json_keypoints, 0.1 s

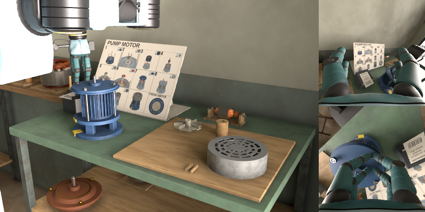R 394 69 189, 0 0 -100, 57 82 0, 4, tips 19 -10 132, 19 10 131, -19 9 131, -19 -9 132. L 412 367 404, 80 -60 -7, -55 -77 31, 112, tips 19 66 131, 19 -66 131, -19 -66 131, -19 66 131. Base. Camera -441 -784 472, 80 51 -32, 54 -84 -1
{"right": {"points": [393.8, 69.1, 309.3, 386.9, 59.2, 189.3, 400.7, 78.8, 189.3], "thumb": [18.6, -9.8, 131.6], "index": [18.6, 10.3, 131.3], "middle": [-18.6, 9.5, 131.1], "ring": [-18.6, -9.0, 131.5]}, "left": {"points": [316.2, 438.9, 412.1, 375.3, 316.0, 424.3, 448.2, 417.6, 382.8], "thumb": [18.6, 66.1, 131.0], "index": [18.6, -66.1, 131.0], "middle": [-18.6, -66.1, 131.0], "ring": [-18.6, 66.2, 131.0]}, "base": [0.0, 0.0, 0.000]}

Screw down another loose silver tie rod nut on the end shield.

{"right": {"points": [391.1, 66.6, 306.4, 382.9, 58.6, 186.4, 399.1, 74.1, 186.3], "thumb": [18.6, -8.1, 131.3], "index": [18.6, 9.0, 130.6], "middle": [-18.6, 6.5, 131.1], "ring": [-18.6, -5.4, 131.4]}, "left": {"points": [316.2, 439.0, 412.1, 375.3, 316.1, 424.1, 448.2, 417.7, 382.9]}, "base": [-0.1, 0.1, 0.000]}
